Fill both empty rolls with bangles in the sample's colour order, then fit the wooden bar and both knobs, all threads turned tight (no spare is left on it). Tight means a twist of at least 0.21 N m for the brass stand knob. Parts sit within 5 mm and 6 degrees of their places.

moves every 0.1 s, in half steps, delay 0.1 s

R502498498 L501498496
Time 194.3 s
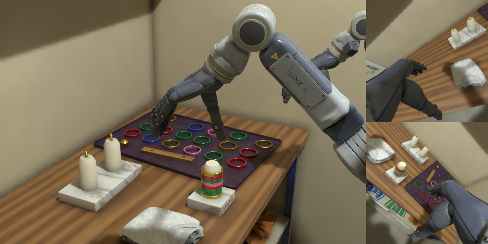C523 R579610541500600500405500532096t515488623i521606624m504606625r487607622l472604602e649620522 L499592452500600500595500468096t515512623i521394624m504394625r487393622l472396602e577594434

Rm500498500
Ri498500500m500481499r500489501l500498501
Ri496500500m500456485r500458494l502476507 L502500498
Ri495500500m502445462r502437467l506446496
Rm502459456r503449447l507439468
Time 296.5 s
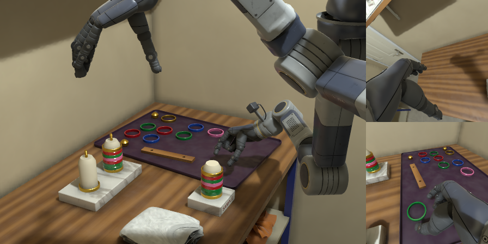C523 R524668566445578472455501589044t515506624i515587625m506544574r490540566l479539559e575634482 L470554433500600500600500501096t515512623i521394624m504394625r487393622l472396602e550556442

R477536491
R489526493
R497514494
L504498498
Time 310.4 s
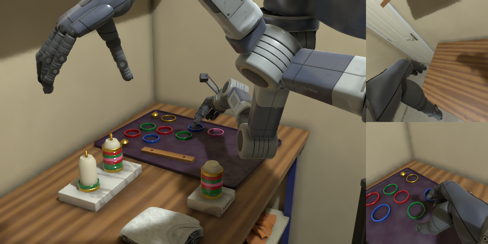C523 R505661626439579509515500599044t515506625i515587626m506544574r490540566l479539559e542629519 L460554419500600500595500530096t515512623i521394624m504394625r487393622l472396602e533556451

hold
hold
hold
R487524510500494500500
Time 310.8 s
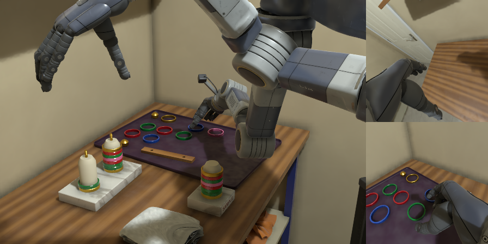C523 R504662627439579509515501599044t515506625i515587626m506544574r490540566l479539559e542629519 L459554421500600500595500530096t515512623i521394624m504394625r487393622l472396602e533556452

R471552522500488500500
R471556522502488500500
R478548517502492500500
R485536506
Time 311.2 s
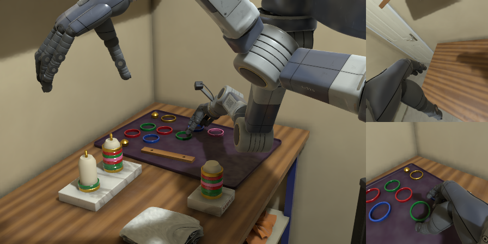C523 R500670630439579505508500600044t515506625i515587626m506544574r490540566l479539559e541627524 L459554421500600500595500530096t515512623i521394624m504394625r487393622l472396602e533556452

R490524499
R496510497
hold
hold
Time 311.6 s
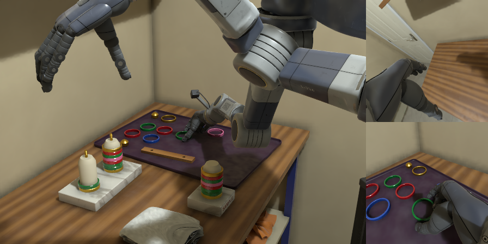C523 R497676631439579504507500600044t515506625i515587626m506544574r490540566l479539559e540626527 L459554420500600500595500530096t515512623i521394624m504394625r487393622l472396602e533556452

R502500500t500502500i500497500
Rt500509500i500489500
Ri500489500
Rt499509500i500494500
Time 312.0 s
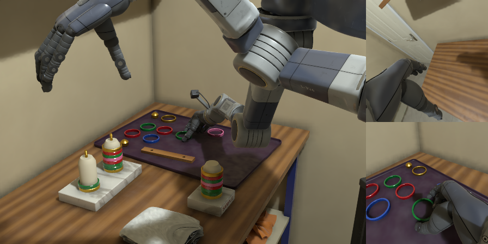C523 R497677631439579504507500600041t516508625i515583626m506544574r490540566l479539559e540626527 L459554421500600500595500530096t515512623i521394624m504394625r487393622l472396602e533556452

Rt499500500i500498500
Rt500503499i501494499m500500498r500500498l500500498
Rm500500497r500500497
Rt500506499i501493499m500500497l501500497
Rt499508500m500500497r500500497
Ri500494500m500500497r500500497l501501498
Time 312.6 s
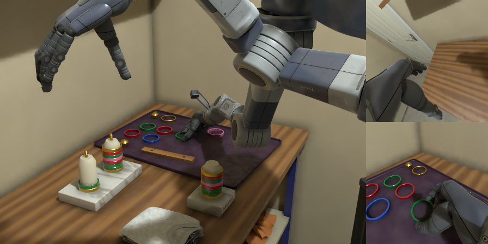C523 R497677631439579504507500600037t516509624i515579625m506544571r490540563l479539557e540626527 L459554421500600500595500530096t515512623i521394624m504394625r487393622l472396602e533556452

Rm500500497l500500498
Rt500507500i500493500m500500497r500501497l500501498
R502496500
R502494500
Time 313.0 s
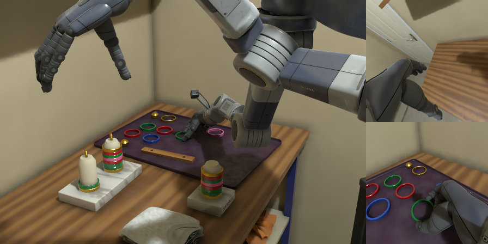C523 R497677631439579504507500600037t516510625i515579626m506544567r490541560l479540554e540626527 L459554420500600500595500530096t515512623i521394624m504394625r487393622l472396602e533556452

R502488500m500501499r500501499l500501499
R501482496
R501474490
R499468480
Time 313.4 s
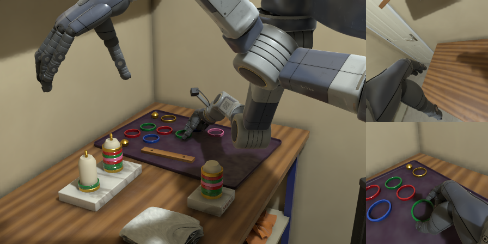C523 R497674631439579504507500600037t515510625i515579626m506545566r490542559l479541553e540626526 L459554421500600500595500530096t515512623i521394624m504394625r487393622l472396602e533556452

R492458457500498502500
R487454431
R484454411500498500500
R481458402500496500500
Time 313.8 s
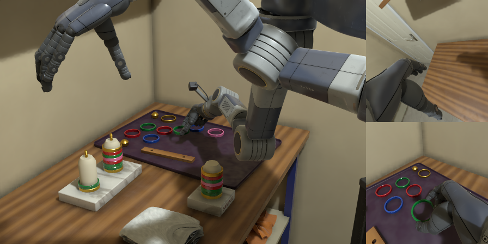C523 R494665620439579504507500600037t515510625i515579626m506545566r490542558l479541553e541630517 L459554421500600500595500530096t515512623i521394624m504394625r487393622l472396602e533556452

R477460398
R473458401
R465458404498496500500
R458458407
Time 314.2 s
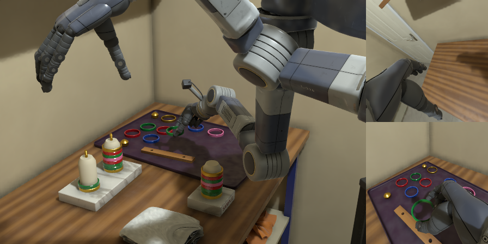C523 R489656598439579504505499600037t515510625i515579626m506545566r490542558l479541553e546634499 L459554420500600500595500530096t515512623i521394624m504394625r487393622l472396602e533556452

R450458410500496502500
R440458413500496502500
R433458420
R430458424498496500500
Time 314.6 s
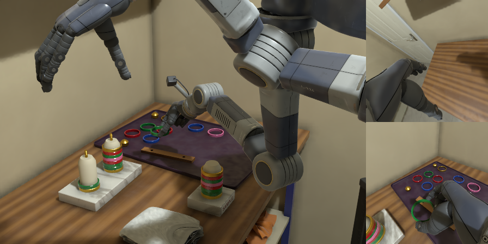C523 R476647578439579502503499600037t515510625i515579626m506545566r490542558l479541553e551634491 L459554420500600500595500530096t515512623i521394624m504394625r487393622l472396602e533556452

R428460427
R428462427500496500500
R431468422
R435474416
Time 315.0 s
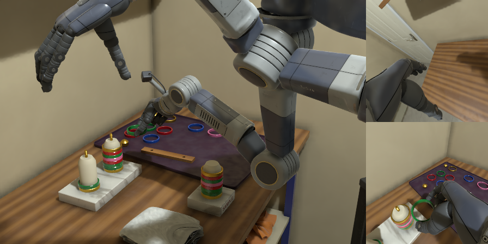C523 R460639562439579501501500600037t515510625i515579626m506545566r490542558l479541553e550634493 L459554421500600500595500530096t515512623i521394624m504394625r487393622l472396602e533556452

R440484409500496500500
R445492406
R452498413
R460498427498498502500e480498519
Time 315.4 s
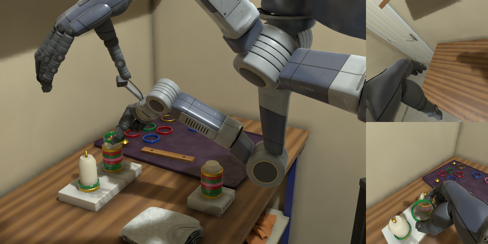C523 R447636542439579500499499600037t515510625i515579626m506545566r490542558l479541553e546634497 L459554420500600500595500530096t515512623i521394624m504394625r487393622l472396602e533556452

R478498456
R496498486500498500500
hold
hold
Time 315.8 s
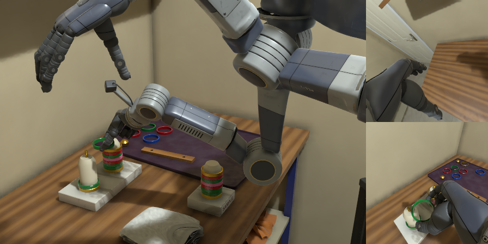C523 R442636534438579499498500600037t515510625i515579626m506545566r490542558l479541553e544634499 L459554421500600500595500530096t515512623i521394624m504394625r487393622l472396602e533556452

hold
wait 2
R502500500
hold
R504498499
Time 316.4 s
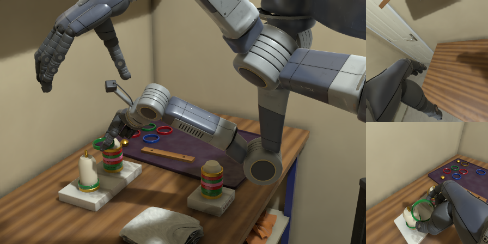C523 R442636534438579499498500600037t515510625i515579626m506545566r490542558l479541553e544634499 L459554420500600500595500530096t515512623i521394624m504394625r487393622l472396602e533556452

hold
hold
R470504500
R440512502
R442526502
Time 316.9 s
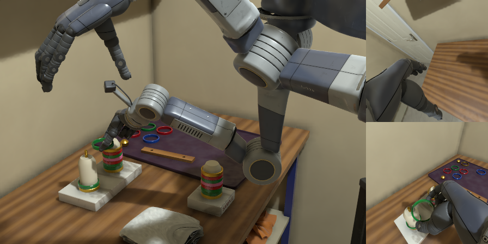C523 R440637535438579499498500600037t515510625i515579626m506545566r490542558l479541553e542633500 L459554420500600500595500530096t515512623i521394624m504394625r487393622l472396602e533556452

R460540501
R482546498
R498546498
R504548498
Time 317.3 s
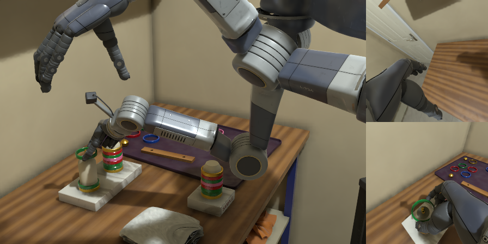C523 R429645535439579499498500600037t515510625i515579626m506545566r490542558l479541553e536632503 L458554421500600500595500530096t515512623i521394624m504394625r487393622l472396602e533556452

R502548498
R502550500
R502548500
R504542499500502500500t501508500
